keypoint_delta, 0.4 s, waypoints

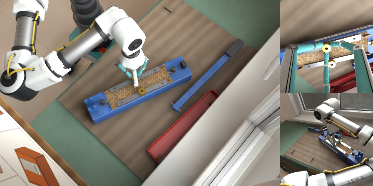R -68 1040 465, -1 100 0, 94 0 -34, 21, tips 0 -16 199, 15 8 199, -16 8 199. Base. Camera 1136, -4 93 36, 100 5 0

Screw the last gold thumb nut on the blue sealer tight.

R501500499536499514465499491t500519493i475487489m522487491 B500500500
